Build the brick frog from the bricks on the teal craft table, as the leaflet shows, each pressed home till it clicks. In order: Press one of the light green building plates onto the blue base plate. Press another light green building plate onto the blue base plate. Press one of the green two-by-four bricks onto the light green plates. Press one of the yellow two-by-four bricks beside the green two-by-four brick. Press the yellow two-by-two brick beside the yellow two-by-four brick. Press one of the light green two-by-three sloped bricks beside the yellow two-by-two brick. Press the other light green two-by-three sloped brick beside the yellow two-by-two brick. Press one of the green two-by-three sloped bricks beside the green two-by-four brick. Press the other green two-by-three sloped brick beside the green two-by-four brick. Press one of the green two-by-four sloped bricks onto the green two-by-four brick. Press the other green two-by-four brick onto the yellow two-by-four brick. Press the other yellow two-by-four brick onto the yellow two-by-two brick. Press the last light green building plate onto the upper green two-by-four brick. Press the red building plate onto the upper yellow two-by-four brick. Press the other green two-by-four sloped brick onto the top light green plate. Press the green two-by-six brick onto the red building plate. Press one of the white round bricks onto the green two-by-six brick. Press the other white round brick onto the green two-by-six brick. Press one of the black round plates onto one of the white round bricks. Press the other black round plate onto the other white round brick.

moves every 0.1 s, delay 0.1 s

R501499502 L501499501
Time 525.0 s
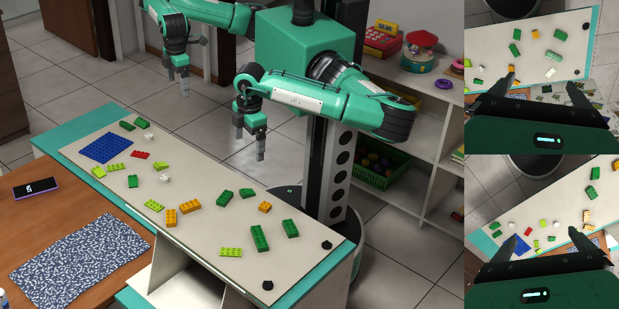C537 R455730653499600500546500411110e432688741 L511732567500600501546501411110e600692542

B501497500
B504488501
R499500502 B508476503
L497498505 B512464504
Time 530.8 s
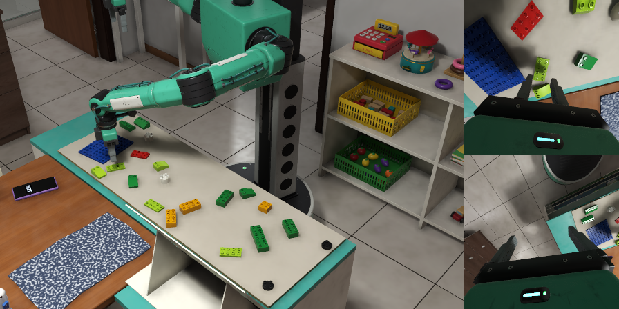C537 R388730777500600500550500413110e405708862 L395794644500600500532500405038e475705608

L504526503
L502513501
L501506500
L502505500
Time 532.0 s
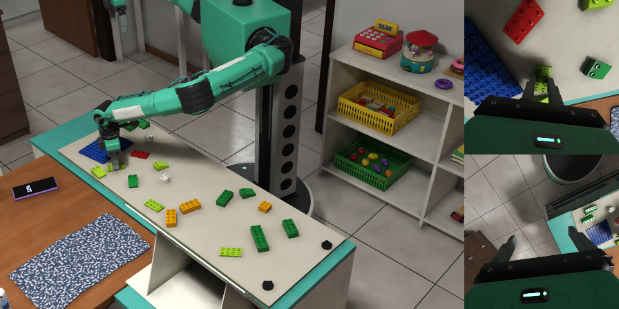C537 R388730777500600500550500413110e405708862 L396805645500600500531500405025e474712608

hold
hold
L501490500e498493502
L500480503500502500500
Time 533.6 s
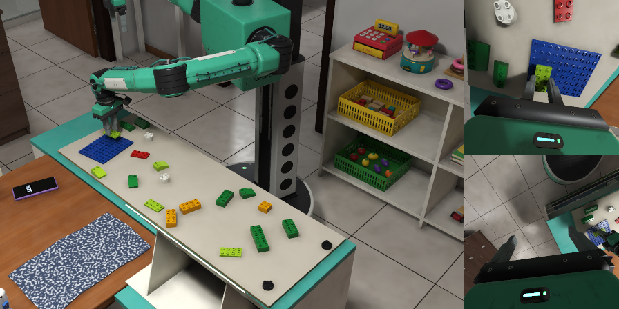C537 R388730778500600500550500413110e404708862 L387797687501600500443500418025e455710630

L501499499500500501500
hold
hold
hold
hold
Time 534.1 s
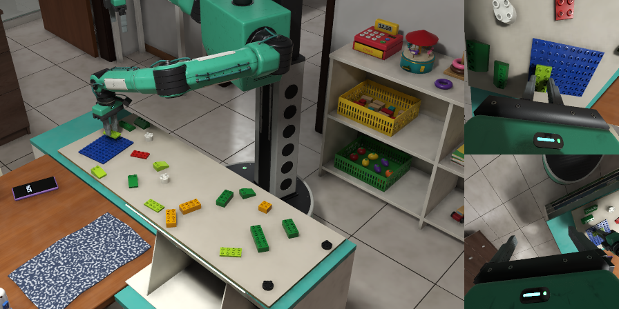C537 R388730777500600500550500413110e405708862 L387797687500600500443500418025e454711630

hold
L502506501
L503511502501500499500
L502509502
L499503500
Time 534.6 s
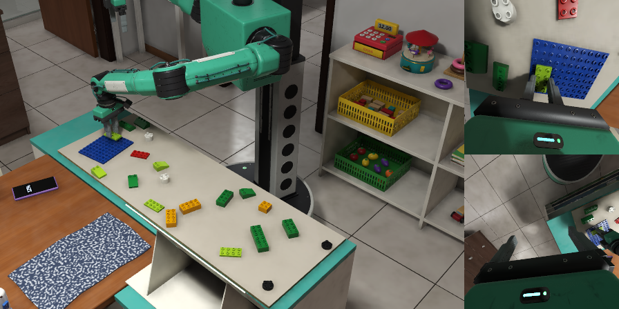C537 R388730777500600500550500413110e405708862 L387800688501600501443501418025e454712631

L499502500
L500504500
L500504500
L499502500
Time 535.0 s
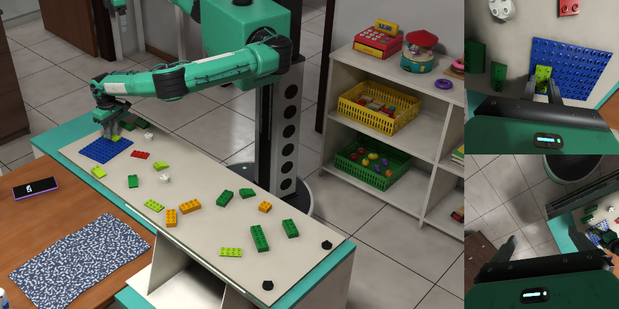C537 R388730777500600500550500413110e405708862 L386802688501600501443501418025e454714631

L500501499
L501503498
L502509498
L502515499
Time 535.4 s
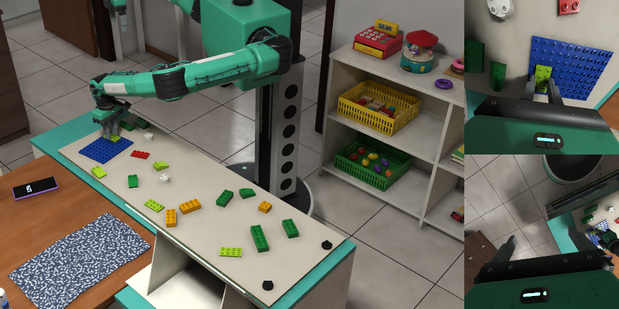C537 R388730778500600500550500413110e405708862 L386802688501600501443501418025e453714631

L502516499
L502514499e498507503
L502509498e499501502
L502504498e499501501
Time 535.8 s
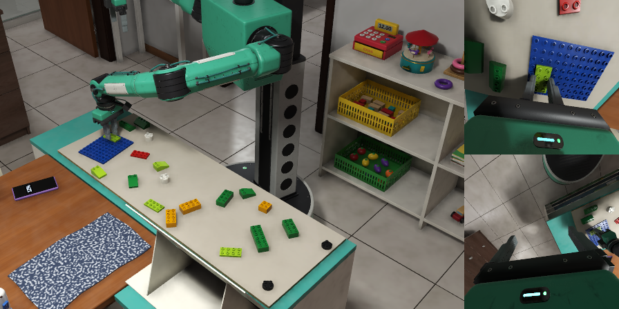C537 R388730778500600500550500413110e404707862 L386802688500600501443501418025e453715632

L502503498e500502501
Re500501500 L502502499
L502502499
hold
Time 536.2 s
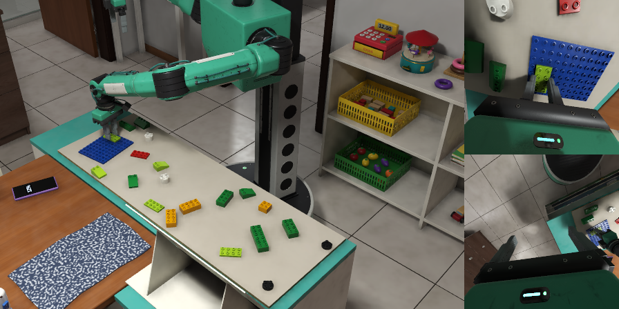C537 R388730778500600500550500413110e404708862 L386802688501600501443501418025e453714632

hold
L502501499
L502500499
L502500498500500499500
hold
L502500500
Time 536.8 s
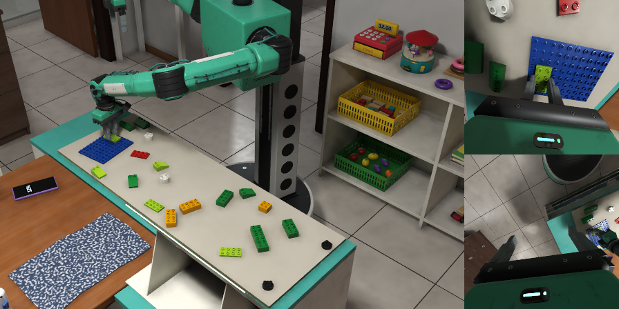C537 R388730777500600500550500413110e405707862 L386803688501600501443502418025e453714632

hold
L501500500
L500501499
L500507500
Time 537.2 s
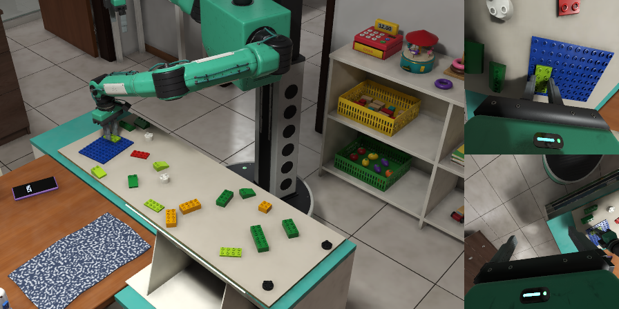C537 R388730777500600500550500413110e405707862 L386803688501600501443502418025e453714632

L501514500
L501514500
hold
L501505500
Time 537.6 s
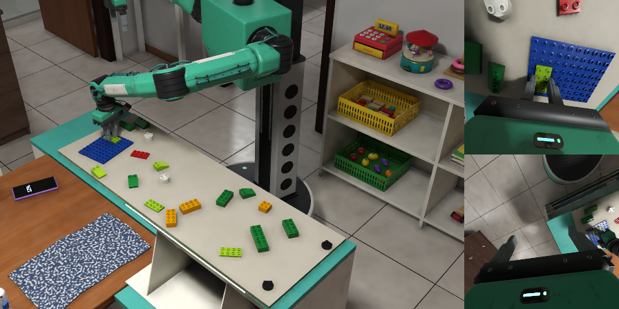C537 R388730778500600500550500413110e405707862 L386804688501600501443501418025e453715632

L501500500
L501499500
hold
L502498500
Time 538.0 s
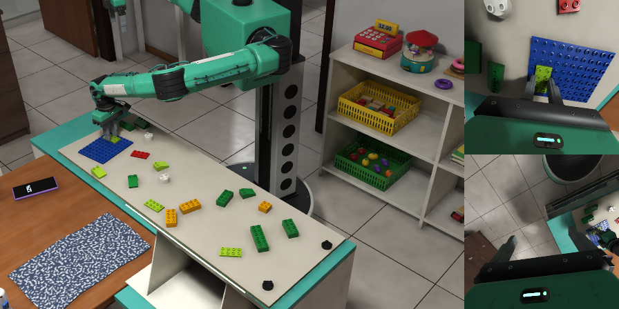C537 R387730777500600500550500413110e405707862 L386804688501600501443501418025e453715632

hold
hold
hold
L501499499500500500513
hold
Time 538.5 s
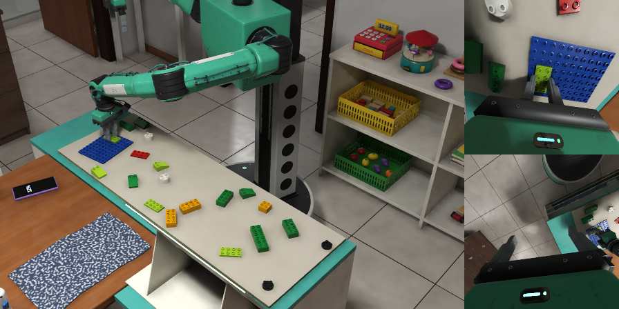C537 R388730777500600500550500413110e405707862 L386803688502600501443502418025e453715632

hold
hold
L502495499
L504487496
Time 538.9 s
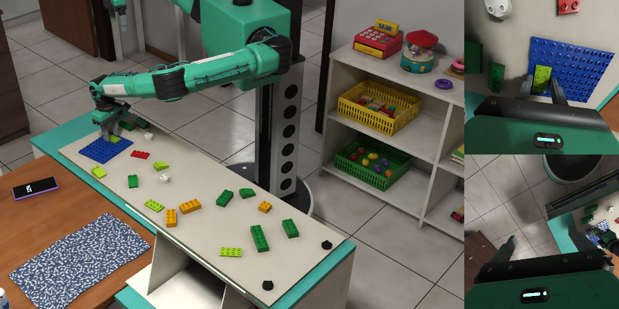C537 R388730777500600500550500413110e405707862 L386803688502600501443502418038e453715632

L510481485
L517481470
L524487457500501501500e527488466
L529493448e532490463
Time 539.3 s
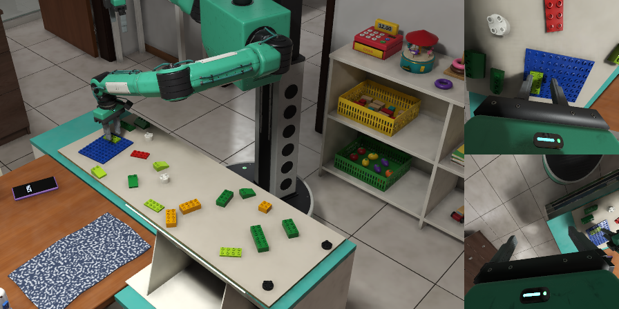C537 R388730778500600500550500413110e405707862 L390797679501600501443502418038e458711625

L531497445500501500500e536492463
L532499445500501499500
L531499445
L532500444500501500500e542498469
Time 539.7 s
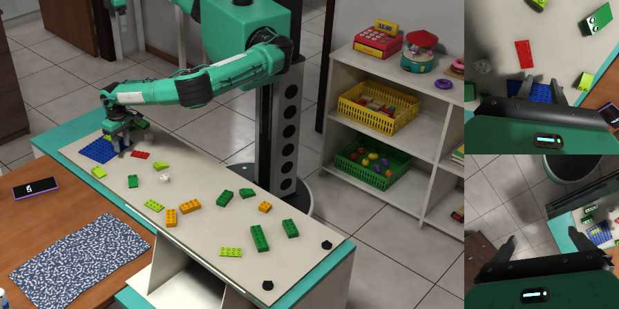C537 R388730777500600500550500413110e405707862 L402795656501600501441501419038e473707609

L531500444
L531499445500501500500
L531499445e543500478
L531499445499502500500e540500482
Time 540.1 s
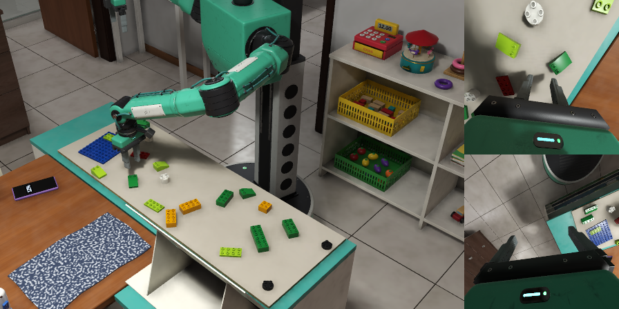C537 R388730777500600500550500413110e405707862 L415796633500600501440501420038e492707596

L531499445e541500484
L532500445e541502486
L530500447500501500500e537503489
L527499451
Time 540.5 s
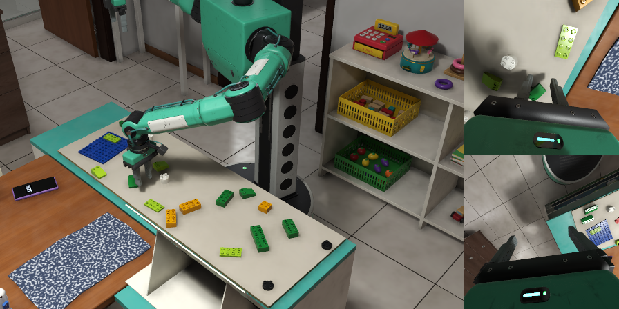C537 R388730777500600500550500413110e405707862 L427796609500600500439500421038e510706589

L522501460
L517504472
L510504483
hold
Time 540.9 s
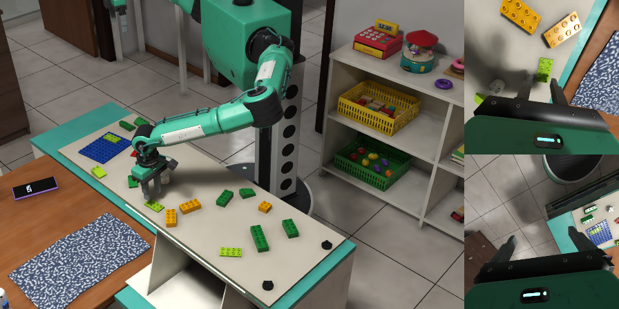C537 R388730777500600500550500413110e405707862 L435797594500600500438500421038e522708586

hold
L501499501
hold
hold
hold
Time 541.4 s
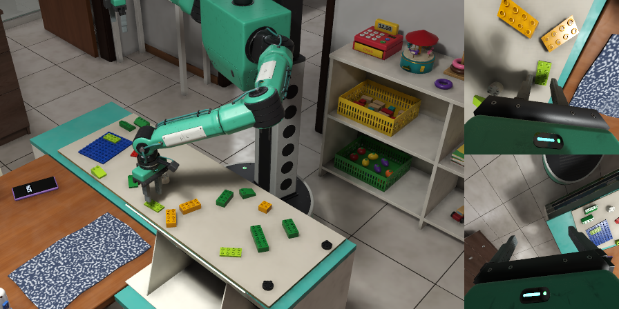C537 R388730777500600500550500413110e405707862 L436797593500600500438500421038e523709586

L500500501
hold
hold
L501499501
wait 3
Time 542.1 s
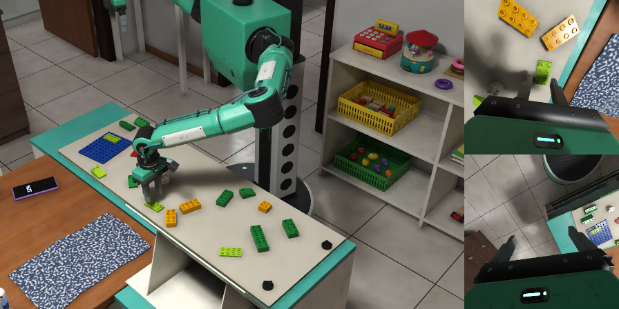C537 R388730777500600500550500413110e405707862 L435797593500600500438500421038e523709586

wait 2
L501508499500501500500
L500517498
L500517498500501500500
L500510499e493502501
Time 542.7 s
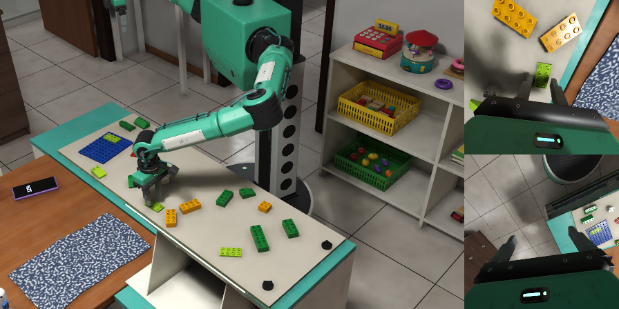C537 R388730777500600500550500413110e405707862 L435802593500600500437500422038e522711586

L501505501
L501503501
hold
hold
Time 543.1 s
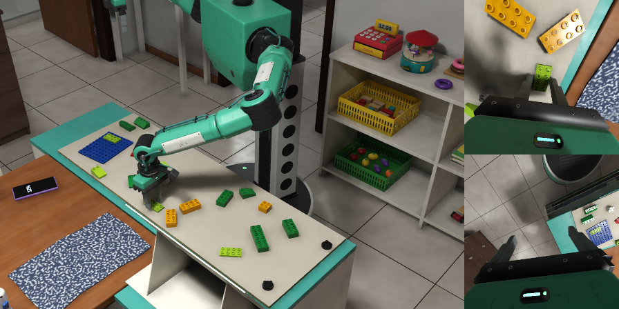C537 R388730777500600500550500413110e405707862 L435804593500600500437500422038e521711586

L501499500500500500462
hold
hold
hold
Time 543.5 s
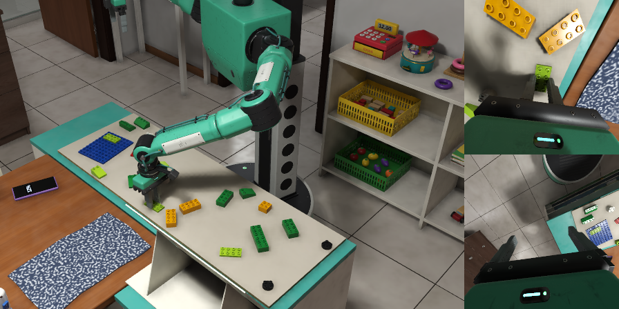C537 R388730777500600500550500413110e405707862 L435804593500600500437500422025e521711586

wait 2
L500489501
L497479504
L488475515
L477479528500499500500
